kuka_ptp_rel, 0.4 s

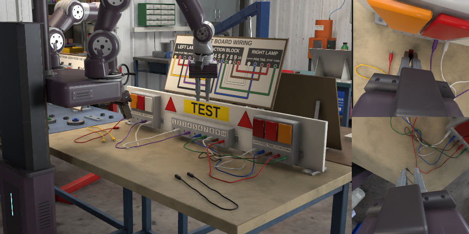R joints 40 16 18 116 17 29 -99, 332 -378 262, 10 10 -99, 70 -71 0, 21. L joints 10 46 32 96 -11 -18 2, 482 248 75, 40 1 -92, 1 -100 0, 11. Torso joints 876. Base. Camera -802 -1442 530, 67 71 -21, 73 -69 0

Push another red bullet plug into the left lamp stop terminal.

R: PTP_REL {A1 0.23, A2 -0.21, A3 0.08, A4 0.21, A5 0.17, A6 -0.07, A7 -0.39}
L: PTP_REL {A1 -0.40, A2 2.72, A3 -0.69, A4 -2.84, A5 -0.46, A6 0.82, A7 0.67}
L: GRIP(0.2)
